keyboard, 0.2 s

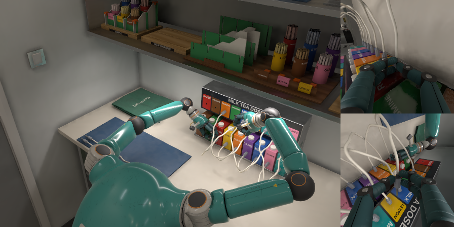R 310 815 1130, -31 67 68, -39 -74 55, 8, tips 0 -12 145, 12 12 146, -12 14 147. L 227 1002 1274, 62 64 -46, -44 77 47, 0, tips 0 6 140, 12 -8 145, -12 -11 145. Base. Camera 1060, 0 55 83, 100 0 0

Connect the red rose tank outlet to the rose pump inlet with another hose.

R> x8 L> r2 w4 thumb 0 5 6 index 0 -3 3 middle 0 -4 3
